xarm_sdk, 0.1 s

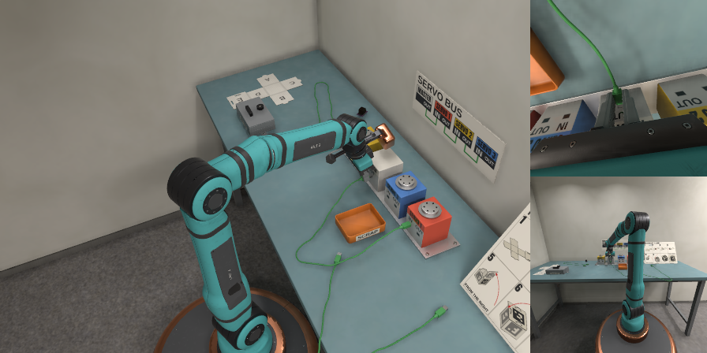R 618 146 859, 25 -2 -97, 11 99 0, 14. Base. Camera -64 -803 2000, 24 68 -69, 89 -43 -12
arm.set_servo_cartesian([617.8, 146.1, 859.4, 179.9, 14.3, 173.8])
arm.set_gripper_position(107)
base.move(0.0, 0.0, 0.0)

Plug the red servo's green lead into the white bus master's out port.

arm.set_servo_cartesian([627.5, 145.9, 859.3, 179.7, 14.6, 173.9])
arm.set_gripper_position(0)
base.move(0.1, 0.0, 0.0)
